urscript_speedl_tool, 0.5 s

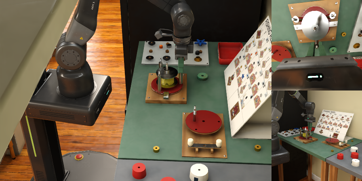R 136 944 1462, -1 100 1, 10 0 100, 13. Base. Camera 1041, -2 58 81, 100 4 0

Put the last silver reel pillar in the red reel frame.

speedl(in_tool([0.003, 0.000, 0.010, 0.00, 0.00, 0.00]), a=5)
rq_move(190)
set_base([0.000, 0.000, 0.000])
